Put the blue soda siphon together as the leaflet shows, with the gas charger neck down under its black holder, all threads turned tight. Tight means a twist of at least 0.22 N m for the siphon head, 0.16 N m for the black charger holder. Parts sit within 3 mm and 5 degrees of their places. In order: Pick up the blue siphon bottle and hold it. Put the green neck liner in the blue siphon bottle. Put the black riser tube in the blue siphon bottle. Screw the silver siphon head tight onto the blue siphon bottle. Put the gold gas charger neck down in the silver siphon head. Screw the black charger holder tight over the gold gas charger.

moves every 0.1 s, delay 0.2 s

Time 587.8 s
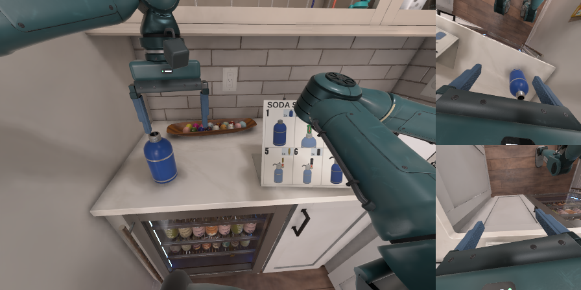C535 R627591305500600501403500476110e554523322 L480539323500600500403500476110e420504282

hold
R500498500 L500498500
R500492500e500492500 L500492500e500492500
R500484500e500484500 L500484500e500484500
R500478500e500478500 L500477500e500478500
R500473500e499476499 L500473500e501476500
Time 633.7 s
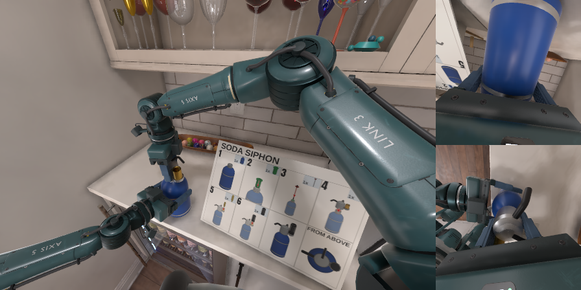C535 R466587337501600501517499599051e533511313 L467607341551521583415500552090e381575253

R501503498499554499500
R501503498499554499500e495498497
R501503499499555499500e498501500
R501503499499555499500e498502501
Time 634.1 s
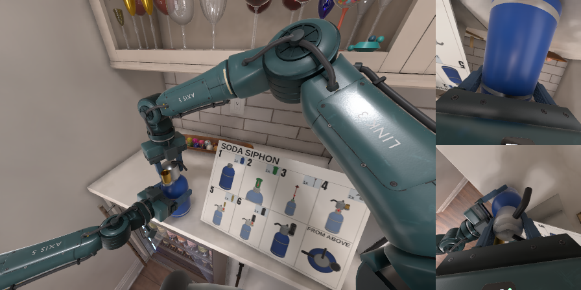C535 R466587337501600500581499558051e531507310 L467607341551521583415500552090e381575252

R500503499499554499500e499503501
R500503499499554499500e498502501
R500503499499554499500e499502501
R500503499499553499500e499503502
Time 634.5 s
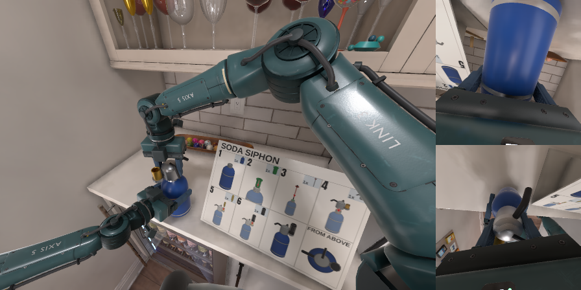C535 R465587337500600500599500483051e531507310 L467607341551521583415500553090e381575252

R500503499499549499500e499503501
R500502499499538499500
R501502499499525499500e499501500
R501502499499513499500
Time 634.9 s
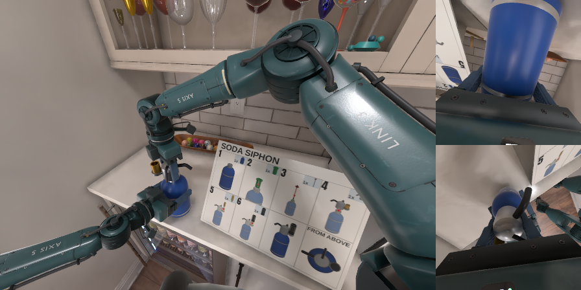C535 R465587337500600501563501422051e530508310 L467607341551521583415500553090e381575252

hold
hold
R501503499499500499518
hold
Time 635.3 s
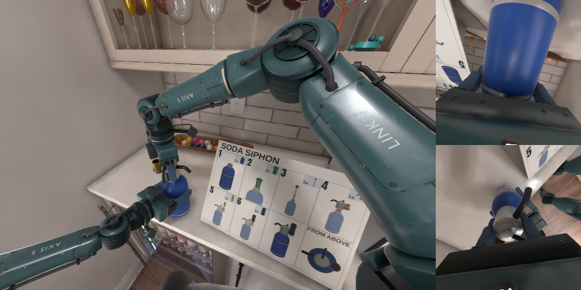C535 R465587337500600501549501413051e530507310 L467607341552521583415500553090e381575252

hold
hold
R500498500
R500491500
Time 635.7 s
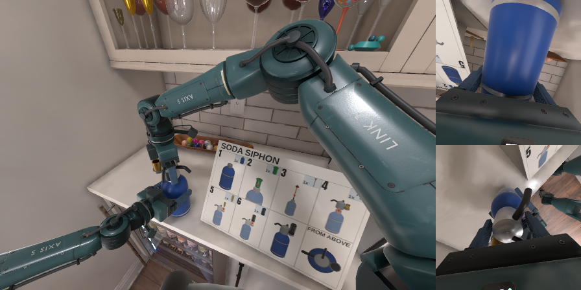C535 R465588337501600500549500413069e530508310 L467607341551521583415500553090e381575252

R500482500
R500468501
R500459501500498500500
R501464501500489500500
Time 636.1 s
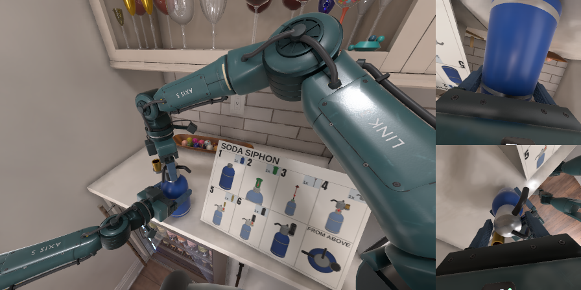C535 R465583337501600500549500413069e530506309 L467607341551521583415500553090e381575252

R501478501500476500500
R500489501500462500500
R500495500500453500500
R500498500500447500500
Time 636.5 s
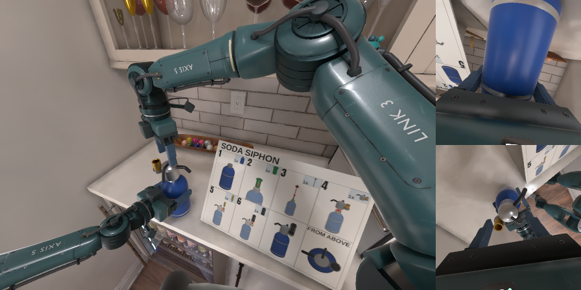C535 R465570337501600500568500427069e532502308 L467607341551521583415500553090e381575252

R500499500500444500500
R500500500500444500500
R500500500499444501500
R500501500499444501500
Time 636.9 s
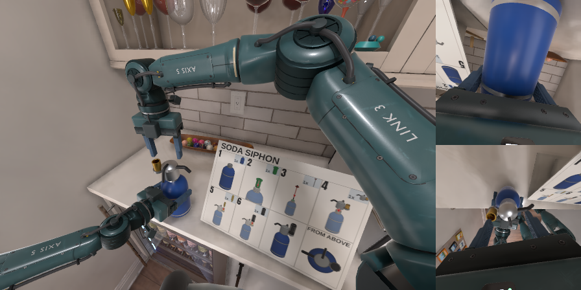C535 R465569337501600500600499496069e534506311 L467607341551521583415500553090e381575252

R500500501500444501500e502508505
R500500500500443500500
R500500500500443500500
R500500500500444501500
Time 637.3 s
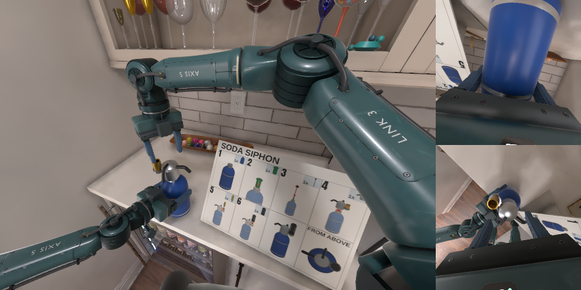C535 R465569337501600500571499570069e536510313 L467607341551521583415500553090e381575252

R500500500500444501500
R500500500500444500500
R500500500500443500500e500506503
R500500500499444500500
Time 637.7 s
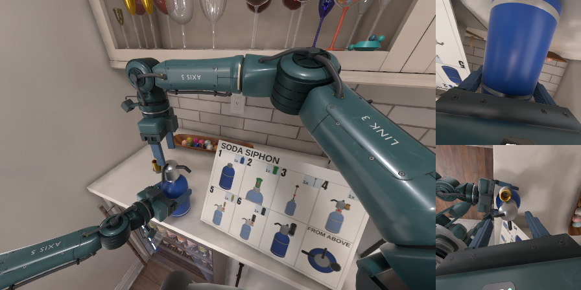C535 R465569337501600500498500600069e537514316 L467607341551521583415500553090e381575252

R500500500499444500500
R500501500500444501500
R500500500500443501500
R500500500500444500500
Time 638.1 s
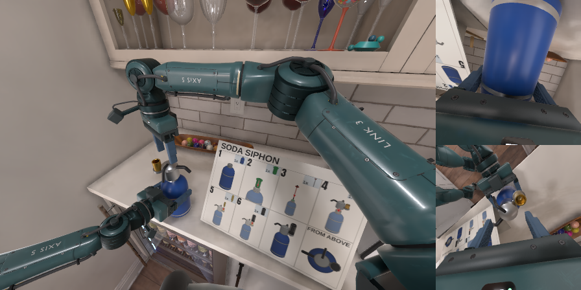C535 R465569337501600500425501566069e537518317 L467607341551521583415500553090e381575252

R499500500500444500500
R500501500500445500500e500504501
R500504500500448500500
R500508500500457500500
